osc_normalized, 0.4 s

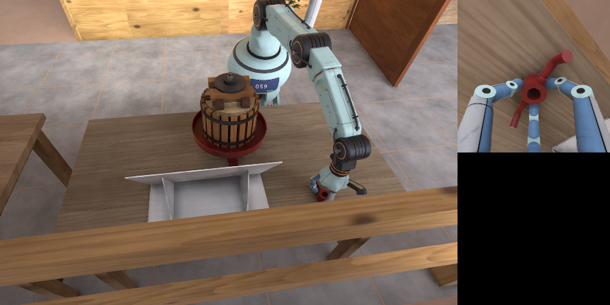R 658 97 28, 0 -1 -100, 23 -97 0, 43, tips 0 -29 147, 26 15 146, -26 15 147. Base. Camera 1084 -305 809, -64 8 -76, 11 99 2

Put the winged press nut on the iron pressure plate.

[0.003, -0.006, -0.024, 0.000, 0.000, 0.000, 0.67, 0.000, 0.034, -0.014, -0.030, -0.022, -0.015, 0.037, -0.023, -0.016, 0.000, 0.000, 0.000]
